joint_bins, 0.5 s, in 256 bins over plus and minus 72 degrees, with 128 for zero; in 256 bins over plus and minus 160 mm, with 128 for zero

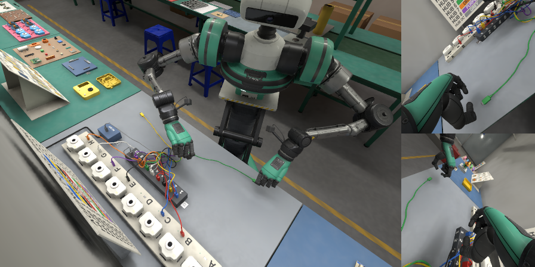R joints 22 62 -21 123 73 -53 -24, 467 -183 134, 28 6 -96, 50 84 20, 13, tips 17 27 106, 17 67 108, 6 44 74, -10 40 66, -22 39 60. L joints 43 63 -58 129 43 -60 34, 420 137 56, 0 2 -100, -86 51 0, 11, tips 17 -28 106, 18 -65 108, 6 -44 74, -10 -40 66, -22 -39 60. Torso joints 273. Base. Camera 915 -13 796, -65 -16 -74, -29 95 6

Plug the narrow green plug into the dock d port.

126 124 130 123 163 126 57 35 128 128 128 128 128 128 128 128 128 128 128 128 128 128 128 126 126 126 128 123 129 130 30 128 128 128 128 128 128 128 128 128 128 128 128 128 128 128 128 128 128 128
